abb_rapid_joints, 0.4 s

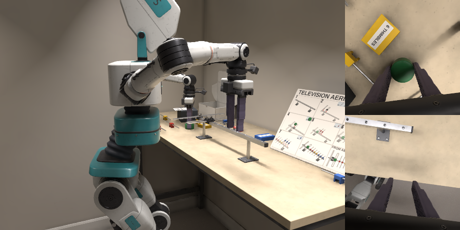R joints 137 59 -123 111 -66 90 25, 400 -299 181, 0 0 -100, 35 -94 0, 46. L joints 97 89 -104 129 85 -84 29, 315 376 20, 0 1 -100, -19 -98 -1, 53. Torso joints 309. Base. Camera 119 -1351 452, 5 98 -21, 100 -6 -1
T_ROB_R: MoveAbsJ [136.7,59.5,-123.4,111.4,-66.4,90.0,24.6], vmax, fine, tool0;
T_ROB_R: g_MoveTo 45.8;
T_ROB_L: MoveAbsJ [96.8,89.4,-104.5,129.2,84.8,-84.2,29.1], vmax, fine, tool0;
T_ROB_L: g_MoveTo 52.9;
Set_torso [309.3];
Set_base [0.0,0.0,0.0];

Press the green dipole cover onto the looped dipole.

T_ROB_R: MoveAbsJ [136.7,59.5,-123.4,111.3,-66.4,90.0,24.6], vmax, fine, tool0;
T_ROB_L: MoveAbsJ [100.8,88.3,-98.4,129.9,91.4,-91.8,32.6], vmax, fine, tool0;
T_ROB_L: g_MoveTo 42.9;
Set_base [-0.1,0.0,0.0];
